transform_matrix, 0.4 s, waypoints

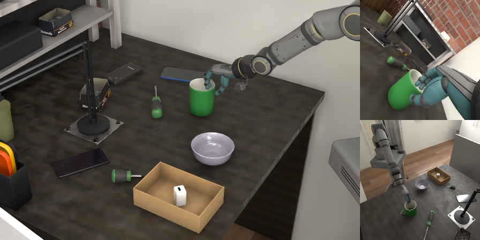R 540 395 95, 25 20 -95, 73 60 32, 21, tips 13 21 104, 18 55 105, 3 56 105. Camera -823 847 963, 80 -21 -57, -24 -97 1
matrix: -0.633 0.731 0.253 0.540 0.774 0.601 0.199 0.395 -0.006 0.322 -0.947 0.095; gripper: 0.021; thumb: 0.013 0.021 0.104; index: 0.018 0.055 0.105; middle: 0.003 0.056 0.105

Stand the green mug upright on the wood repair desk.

matrix: -0.636 0.730 0.249 0.541 0.772 0.600 0.212 0.396 0.005 0.327 -0.945 0.083; gripper: 0.010; thumb: 0.012 0.027 0.104; index: 0.018 0.048 0.105; middle: 0.003 0.049 0.105
